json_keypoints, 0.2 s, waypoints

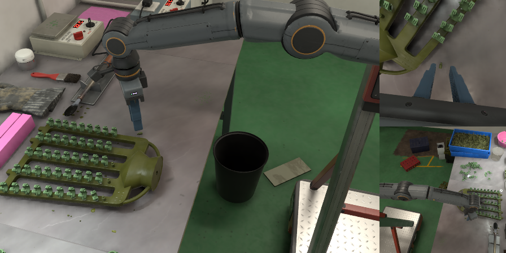R 139 -820 49, 0 3 -100, -83 -55 -2, 32. Camera 845 -473 770, -70 -19 -69, -26 97 0
{"arm": {"points": [140.0, -824.3, 168.6, 161.1, -805.8, 49.1, 117.8, -834.4, 48.3]}}

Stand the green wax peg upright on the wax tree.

{"arm": {"points": [142.0, -825.2, 163.6, 161.1, -807.3, 43.6, 117.6, -835.6, 43.7]}}
